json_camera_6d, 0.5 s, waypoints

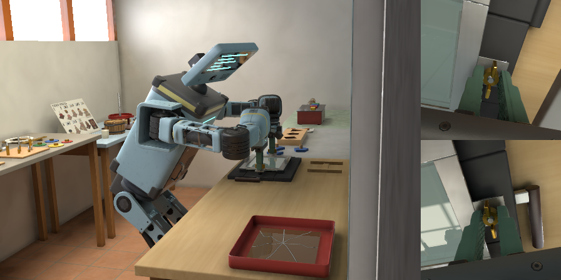R 200 105 1914, 3 98 21, -30 21 -93, 17. L 286 48 2181, 4 98 19, 29 -19 94, 18. Base. Camera 533, -4 -98 -19
{"right": {"position": [0.200, 0.105, 1.914], "rotation": [0.953, 0.031, -0.301, -0.300, 0.209, -0.931], "gripper": 0.017}, "left": {"position": [0.286, 0.048, 2.181], "rotation": [-0.955, -0.017, 0.296, 0.294, -0.191, 0.937], "gripper": 0.018}, "base": [0.000, 0.000, 0.000]}

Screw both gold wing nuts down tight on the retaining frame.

{"right": {"position": [0.201, 0.104, 1.914], "rotation": [0.952, 0.031, -0.305, -0.304, 0.209, -0.929], "gripper": 0.040}, "left": {"position": [0.286, 0.045, 2.182], "rotation": [-0.956, -0.017, 0.295, 0.292, -0.191, 0.937], "gripper": 0.040}, "base": [0.000, 0.000, 0.000]}
